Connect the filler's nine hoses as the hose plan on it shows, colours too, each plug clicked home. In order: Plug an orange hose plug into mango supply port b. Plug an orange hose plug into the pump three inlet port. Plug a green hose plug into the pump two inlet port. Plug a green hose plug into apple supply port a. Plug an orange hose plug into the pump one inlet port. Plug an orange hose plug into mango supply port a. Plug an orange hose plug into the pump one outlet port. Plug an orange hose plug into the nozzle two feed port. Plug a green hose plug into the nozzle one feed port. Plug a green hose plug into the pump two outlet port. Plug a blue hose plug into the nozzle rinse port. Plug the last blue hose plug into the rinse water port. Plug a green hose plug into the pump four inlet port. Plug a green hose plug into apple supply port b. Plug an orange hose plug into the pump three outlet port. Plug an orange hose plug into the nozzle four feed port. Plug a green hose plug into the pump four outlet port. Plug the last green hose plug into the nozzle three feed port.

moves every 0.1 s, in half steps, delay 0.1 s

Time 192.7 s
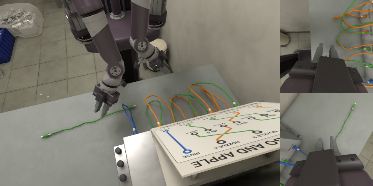C561 R442657307457579457421491561025e447554364 L521658368558581504508499400025e495550391

R393538484497538495500 L447550511501482504500
R394544488495538495500 L479548507499490504500
R400552493495536495500 L497530504
R405560498497536495500
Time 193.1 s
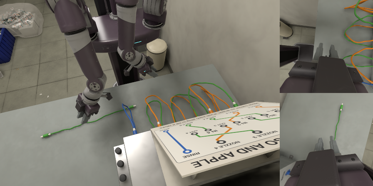C561 R420666303450580467440495580025e438561354 L512668369557581511519500402025e489557386

R411566501497536495500 L500500502
R422570503497532495500
R453566504496522497500
R481554503496512497500
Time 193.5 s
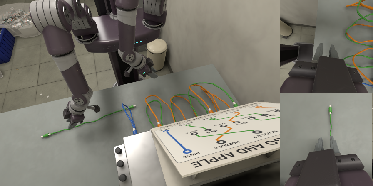C561 R403680303447582478461499592025e430572345 L512668369556582510518500402025e489557386

R497530504498506500500
R501510504
hold
hold
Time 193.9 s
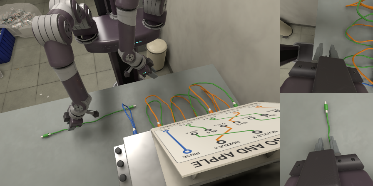C561 R402686303446582480464499593025e430576344 L512668369556582511518500402025e489557386

R502498500
hold
hold
hold
R504496503 L504500503
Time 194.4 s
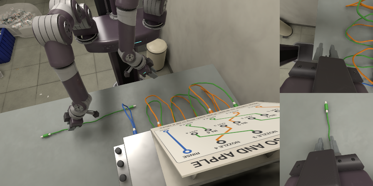C561 R402686303446582480464500593025e430576344 L512668369556582511518500402025e489557386

L506500503
R504498503
hold
hold
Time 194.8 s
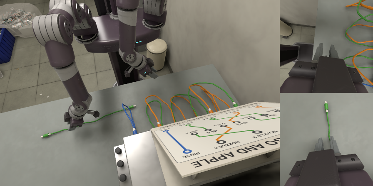C561 R402686303446582480464500593025e430576344 L513668369556582511518500402025e490557386

hold
B500496500
B500485500
B501470500
B501456499
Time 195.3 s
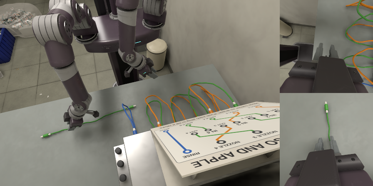C561 R400686302446581480464500593025e424576342 L510669369556582510518500402025e484557384

B501447499
B501444499
B501447500
B501455500
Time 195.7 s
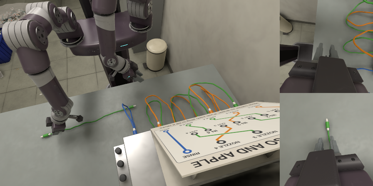C561 R377687296446582480465500594025e403576336 L487668362557582510518500402025e463557378

B500468500
B500484499
hold
hold
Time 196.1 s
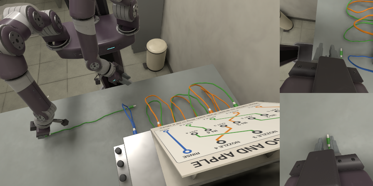C561 R366687293446582480465500594025e395576334 L476668359557582510518500402025e454557376

hold
hold
R494500501
hold
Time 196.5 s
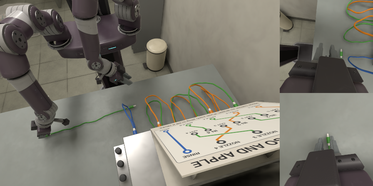C561 R367686293446582480465500594025e394576334 L477669360556582510518500402025e454557376

hold
hold
R501514506500504500500
R501532508500506500500
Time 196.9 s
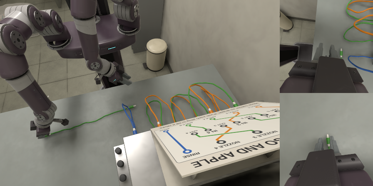C561 R367686293446582480465500594025e395577334 L477668360556582510518500402025e454557376

R499538508500506502500
R501530504
R501526504
R501522504
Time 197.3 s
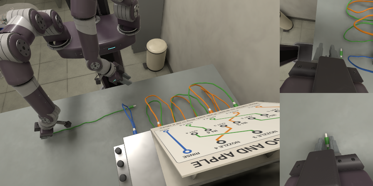C561 R366694294445581482468499595025e395583331 L477668359556582510518500402025e454557376

R499512504
hold
R502498502
R502498502498500500475
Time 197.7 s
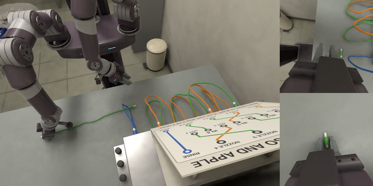C561 R366696294445581482468499595025e395585331 L477668360556582510518500402025e454557376

hold
hold
hold
hold
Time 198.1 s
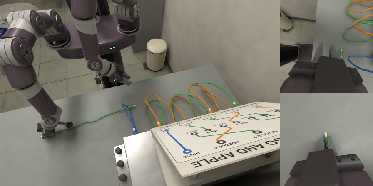C561 R366697294445581481468500595014e395585331 L477668360556582510518500402025e454557376

hold
R502496502 L498500500
R499480504 L489502484500498500500
R491466505 L476504463500496500500
R465468500 L461508441500494500500
R436482493 L452512425500492500500
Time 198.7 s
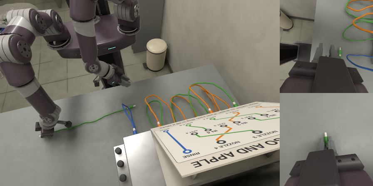C561 R365692295445581481468500595014e393581332 L474669354556582512520500402025e452561372

R413492489 L445514416498490500500
R407496488 L444512413498490500500
R418496490 L443512415498492502500
R440496494 L449518420498492502500
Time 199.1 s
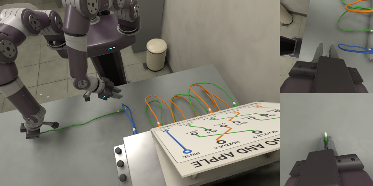C561 R347691292446582482468500595014e380581332 L462672336556582516527500404025e448572365

R468496499 L463540441498494502500
L479560466498494500500
L492562487
L498550498
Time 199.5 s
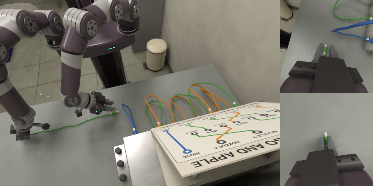C561 R341691291445582481468500595014e377581332 L455681325555582519532501405025e445588359

L500530502498500502500
hold
hold
hold
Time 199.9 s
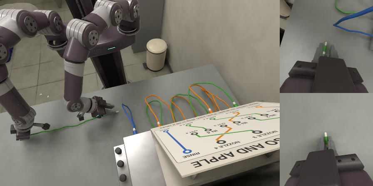C561 R341691291445582481468500595014e377581332 L454686325554582519532500405025e444590358

L498516502500504502500
L492532501500506502500
L492538501500506502500
L494532501
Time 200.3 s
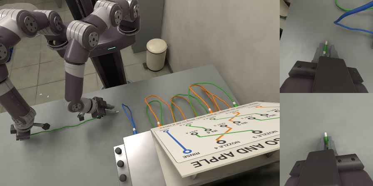C561 R341691291445581481468500595014e377581332 L453691325554582517530500405025e443595358

L498528502
L500524502
L502514502
L502508502500502502503
